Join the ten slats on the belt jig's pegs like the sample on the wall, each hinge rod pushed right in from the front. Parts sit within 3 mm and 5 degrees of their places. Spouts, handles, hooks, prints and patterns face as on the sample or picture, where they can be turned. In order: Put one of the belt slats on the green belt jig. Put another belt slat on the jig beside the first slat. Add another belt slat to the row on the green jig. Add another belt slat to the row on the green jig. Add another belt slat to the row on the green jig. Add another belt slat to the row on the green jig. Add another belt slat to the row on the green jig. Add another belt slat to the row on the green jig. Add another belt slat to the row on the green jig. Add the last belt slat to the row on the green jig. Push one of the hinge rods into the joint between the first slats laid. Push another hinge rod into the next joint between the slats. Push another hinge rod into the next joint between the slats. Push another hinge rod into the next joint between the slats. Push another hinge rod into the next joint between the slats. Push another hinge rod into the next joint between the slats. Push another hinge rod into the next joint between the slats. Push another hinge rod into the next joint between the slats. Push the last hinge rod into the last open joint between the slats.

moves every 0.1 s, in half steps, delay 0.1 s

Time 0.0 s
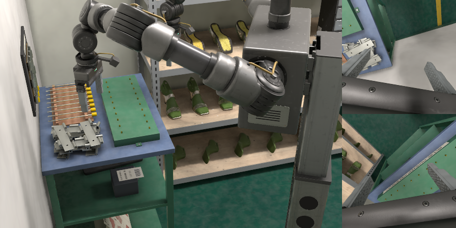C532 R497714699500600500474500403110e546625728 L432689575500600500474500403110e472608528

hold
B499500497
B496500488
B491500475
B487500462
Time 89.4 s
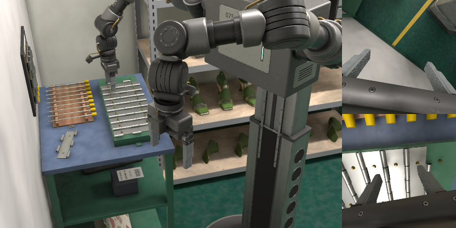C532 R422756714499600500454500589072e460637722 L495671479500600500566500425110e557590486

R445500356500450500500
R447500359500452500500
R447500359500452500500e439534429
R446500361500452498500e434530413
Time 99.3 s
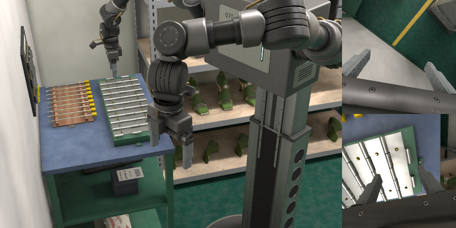C532 R426751741500600500475500597072e465633726 L495671479500600500566500425110e557590486

R477500393500500500460
R471498368
R468498355500500500472
R468500353
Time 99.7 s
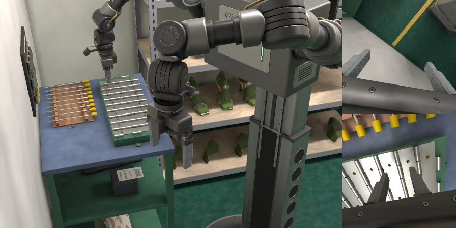C532 R420751717499600500475499597029e462635723 L495671479500600500566500425110e557590486

R468502353
R468502355
R470508363
R473522378
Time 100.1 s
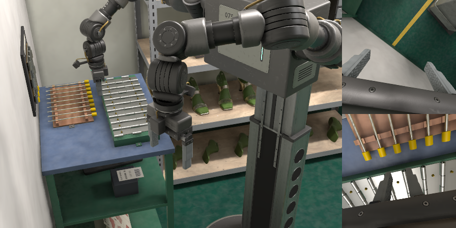C532 R414752689499600500475500597028e453642715 L495671479500600500566500425110e557590486

R481536411
R489544445
R495536476
R499520494498500500500
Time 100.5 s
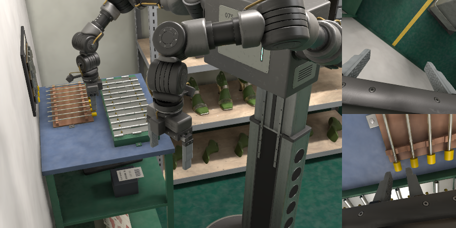C532 R412759676500600501475499597028e447648707 L495671479500600500566500425110e557590486

hold
hold
hold
R500500500
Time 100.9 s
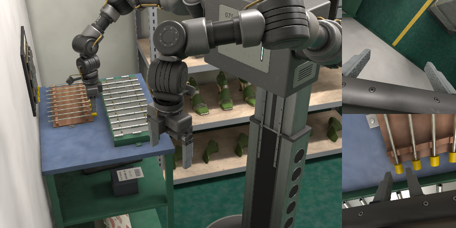C532 R412760675500600500475500597028e446649705 L495671479500600500566500425110e557590486

hold
hold
R500504500
R500508500
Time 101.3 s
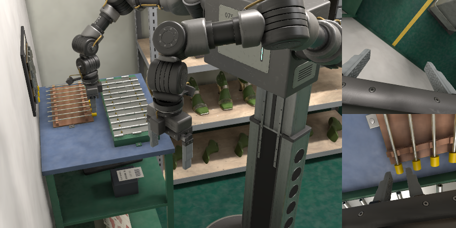C532 R411760675500600500475500597028e446649705 L495671479500600500566500425110e557590486

R500520500
R500530500
R500532500
R500526500
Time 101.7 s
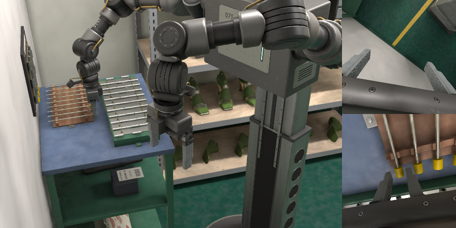C532 R411765675500600500475500597028e446651704 L495671479500600500566500425110e557590486

R500516500
hold
R502500500
hold
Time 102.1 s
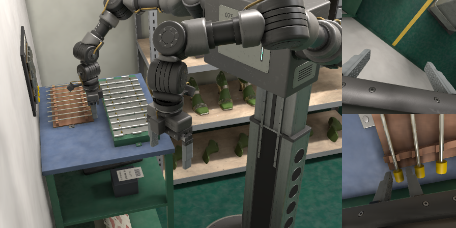C532 R411767675500600500475500597028e445653702 L495671479500600500566500425110e557590486

R500500500500500500479
hold
hold
hold
hold
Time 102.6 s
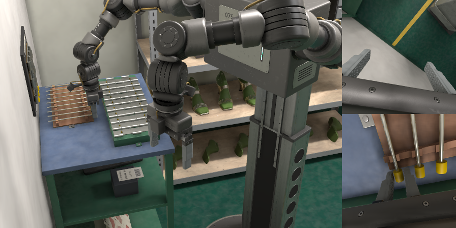C532 R411768675500600500475500597017e445653702 L495671479500600500566500425110e557590486

hold
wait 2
R500492500
R502482500
R504462499
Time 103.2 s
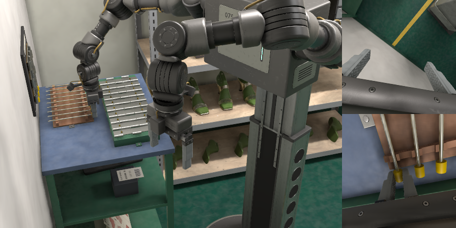C532 R411767675500600500475500597015e445653702 L495671479500600500566500425110e557590486

R513450498
R540456496
R573472494
R610488491
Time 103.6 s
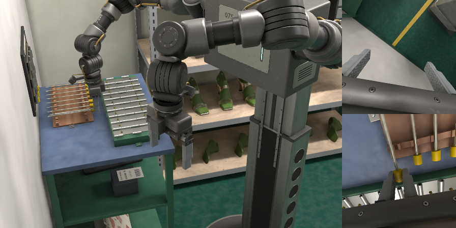C532 R416759675500600500475500597015e447648707 L495671479500600500566500425110e557590486

R633496488
R646500484
R650500483
R650500485
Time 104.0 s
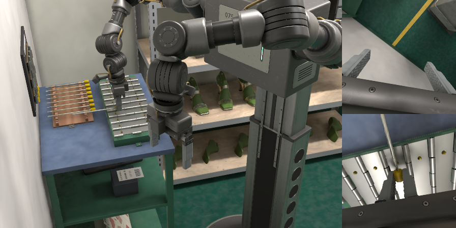C532 R442758673499600500475500597015e453644714 L495671479500600500566500425110e557590486

R650500485
R650500485
R650500485
R652500486
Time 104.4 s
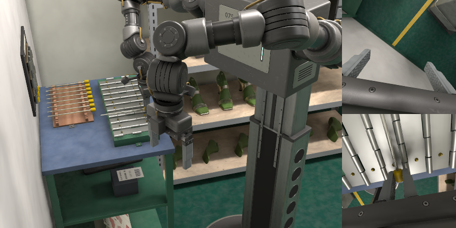C532 R472758670500600500475500597015e455645716 L495671479500600500566500425110e557590486

R644500484e494562478
R606500489
R562498494
R539500498
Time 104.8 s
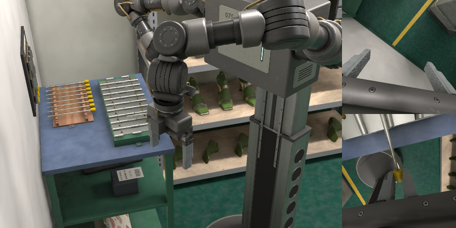C532 R497758668500600500475500597015e454656712 L495671479500600500566500425110e557590486

R533500496
R534500495
R534500495
R536500493
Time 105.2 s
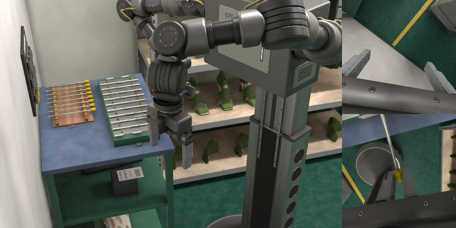C532 R504758667500600500475500597015e456661713 L495671479500600500566500425110e557590486

R534500495
R532500494498498500500e565542533
R527500495e579538542
R521502498500500502500e590528551
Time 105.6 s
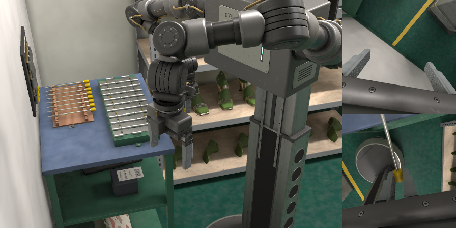C532 R512758666501600499474501597015e468671720 L495671479500600500566500425110e557590486

R520502494500500502500e595516556
R519502498e605506556
R518500500e610502553
R516500499e614500543
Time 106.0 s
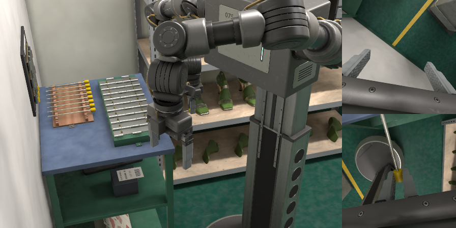C532 R516758665501600499474501597015e483673727 L495671479500600500566500425110e557590486

R516500499e615500535
R518502500e619500528
R518502502e618500520
R518500500e622500512
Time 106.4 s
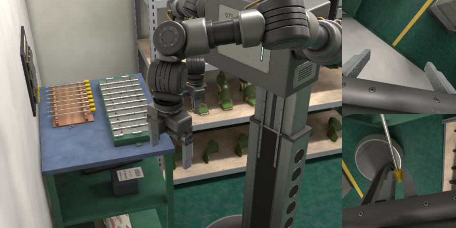C532 R520758665501600499474501597015e510673736 L495671479500600500566500425110e557590486

R519500498e626500505
R523506496e642500494
R529520496500502500500e662508473
R531530498e642514463
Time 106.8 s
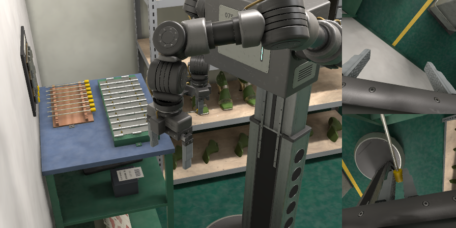C532 R524759665500600499474501597015e529673736 L495671479500600500566500425110e557590486

R520528500e573516474
R508518502e515510487
R498510502500500500500e495506495
Re495504497
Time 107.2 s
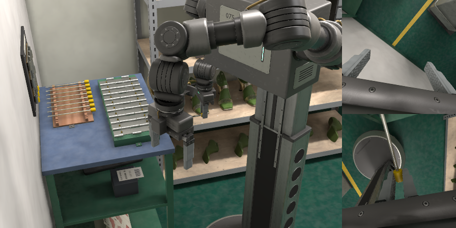C532 R528764665500600500475500597015e546676732 L495671479500600500566500425110e557590486

hold
hold
hold
hold
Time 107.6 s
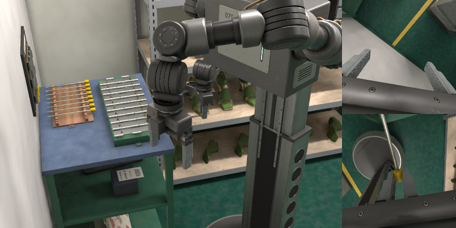C532 R528764665500600500475500597015e545676732 L496671479500600500566500425110e557590486

R496498499e487500502
R490498498e469504504
R483500494e427512508
R477500493
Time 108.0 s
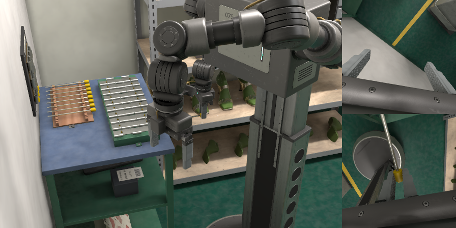C532 R527764665500600500475500597015e543676733 L495671479500600500566500425110e557590486

R479500494
R486498497
R492498498
hold
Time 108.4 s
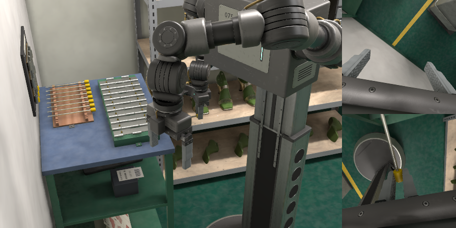C532 R523764664501600500475500597015e523678734 L495671479500600500566500425110e557590486

hold
hold
R493500496
R487500495
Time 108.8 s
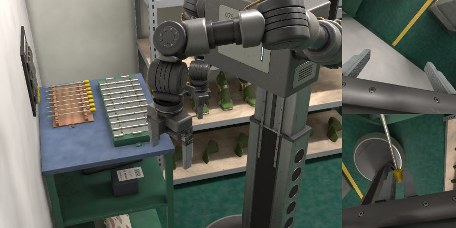C532 R523764664501600500475500597015e521678734 L495671479500600500566500425110e557590486

R480502490
R472502488
R470500488498498502500e351502468
R471498490e342492456
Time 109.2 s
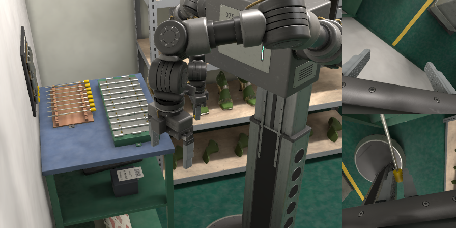C532 R519764662500600500476500597015e499680730 L496671479500600500566500425110e557590486

R474498489498496500500e346488445
R473498493e360484437
R473498493e378486435
R471498494500496500500e399484435 L500500498
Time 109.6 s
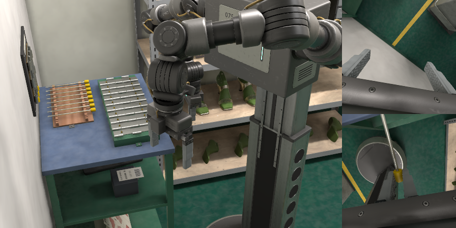C532 R515764661500600499475501597015e473677719 L495671479500600500566500425110e557590486

R469500492e420486441
R467500493e437488449
R467500491
R467500493
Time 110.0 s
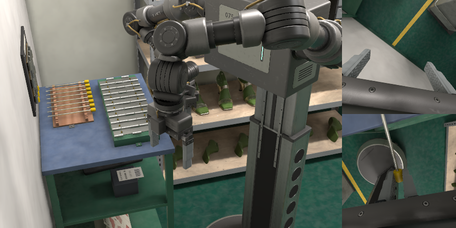C532 R510764660501600499475501597015e461675711 L496671479500600500566500425110e557590486

R469500492
R463500491e477494473
R438500483e473484474
R411502476500500502500
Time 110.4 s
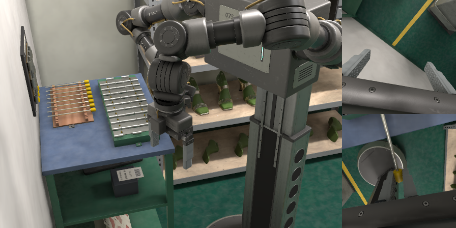C532 R504764659501600499474501597015e455674705 L496671479500600500566500425110e557590486

R397502473
R403500474
R420500480
R444500485
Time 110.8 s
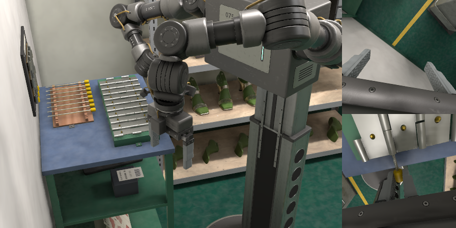C532 R485764654501600499474501597016e449666701 L496671479500600500566500425110e557590486

R465500491
R479500494
hold
hold
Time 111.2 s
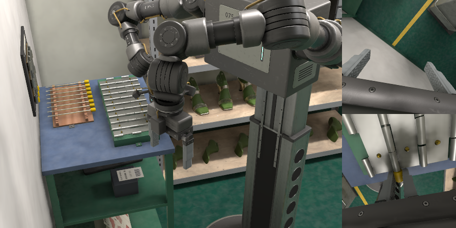C532 R481764653501600499474501597015e448665701 L496671479500600500566500425110e557590486

hold
R496500497500502502510
R498500498500502502512
R500500498
R502500500500500502500
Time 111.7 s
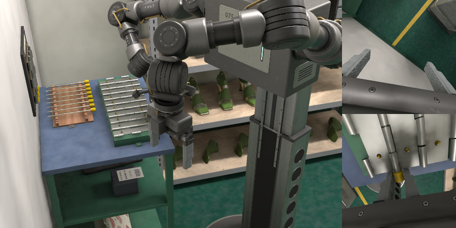C532 R481764653500600500475501597027e448666701 L495671479500600500566500425110e557590485

hold
R502498500
R502492500
R502484500
